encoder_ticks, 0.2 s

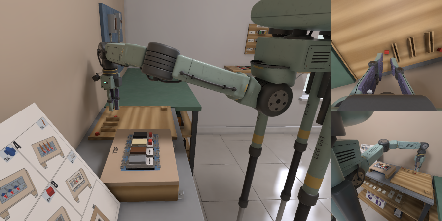R joints 1 108 99 72 70 88 -42, 717 -371 66, 0 0 -100, 49 87 0, 19. Torso joints 590. Base. Camera 700 553 405, -23 -90 -37, -97 23 2
2059,3276,3169,2866,2847,3046,1570,19,590,0,0,2048

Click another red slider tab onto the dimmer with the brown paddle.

2059,3272,3171,2869,2850,3042,1568,19,590,0,0,2048
